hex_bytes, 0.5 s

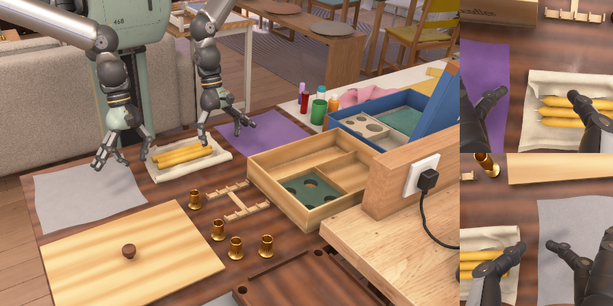R -256 621 916, 18 94 -30, -86 0 -51, 28, tips 0 -24 145, 23 100 131, 0 22 146, -23 101 130. L -23 634 1054, 17 94 -30, -86 -1 -51, 91, tips 0 57 145, 23 -103 129, 0 -51 146, -23 -102 130. Base. Camera 1505, 0 55 84, 100 0 0

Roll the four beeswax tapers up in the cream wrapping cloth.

800800800800800800C7880080080080080080080080080080080080080080080080080080089D8007638068008008008008D2809800800800800800800
